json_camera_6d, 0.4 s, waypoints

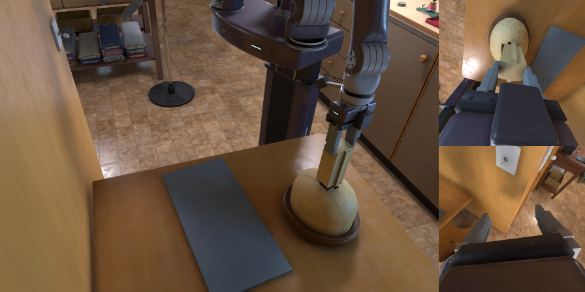R -366 -478 1174, -63 77 -6, -77 -61 21, 94. L 292 -3 818, -1 77 64, -88 30 -38, 53. Base. Camera 816, 1 -76 -65
{"right": {"position": [-0.366, -0.478, 1.174], "rotation": [-0.127, -0.178, -0.976, -0.765, -0.608, 0.211], "gripper": 0.094}, "left": {"position": [0.292, -0.003, 0.818], "rotation": [0.482, 0.566, -0.669, -0.876, 0.298, -0.379], "gripper": 0.053}, "base": [0.000, 0.000, 0.000]}

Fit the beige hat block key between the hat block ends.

{"right": {"position": [-0.366, -0.477, 1.175], "rotation": [-0.128, -0.179, -0.976, -0.765, -0.608, 0.212], "gripper": 0.094}, "left": {"position": [0.301, -0.006, 0.824], "rotation": [0.509, 0.557, -0.657, -0.861, 0.323, -0.393], "gripper": 0.036}, "base": [0.000, 0.000, -0.001]}
